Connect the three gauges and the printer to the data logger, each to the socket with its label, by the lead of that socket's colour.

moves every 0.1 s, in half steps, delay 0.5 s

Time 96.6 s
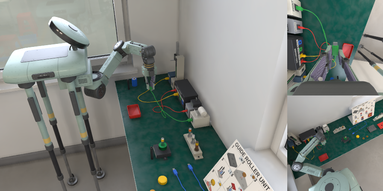C533 R496721619500600500409500459017e446683690

R550578558500446500500e501522510
R559574553499446498500e516524504
R568572547501448498500e529526498
R576564540501452498500e543526490
R583560534502454499500e551526483
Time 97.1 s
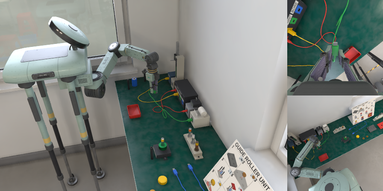C533 R502742638500600500442500418017e436689699

R587552527501458498500e558528477
R588548522501460498500e559530474
R573536514501470498500e551522475
R552524508499480498500
R528510502
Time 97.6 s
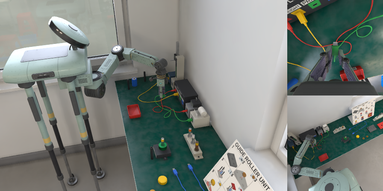C533 R518761651499600499487499401017e441696699

R510502499
R501498498502500499500
hold
hold
hold
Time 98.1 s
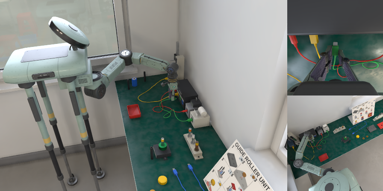C533 R537772657499600500518500402017e455703693

hold
R513500502500498500500
R524500503500496500500
R526502505
R522500504
R516500504
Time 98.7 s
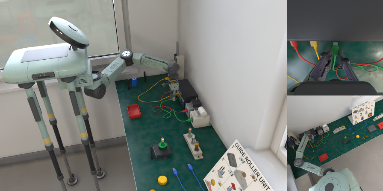C533 R538773657500600500519500402017e455703693

R513500502499500498500
R518500503
R524500503501500496500
R524500505502500493500
R520500505
